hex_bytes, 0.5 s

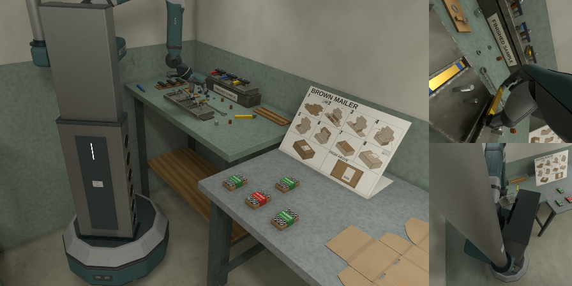R -39 629 1522, 24 92 -31, 78 0 62, 44, tips 15 6 124, 15 86 125, 6 45 62. Base. Camera 1536, 2 50 87, 100 -4 0

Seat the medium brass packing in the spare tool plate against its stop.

80081F800800800800B33800800800800800800800800800800800800
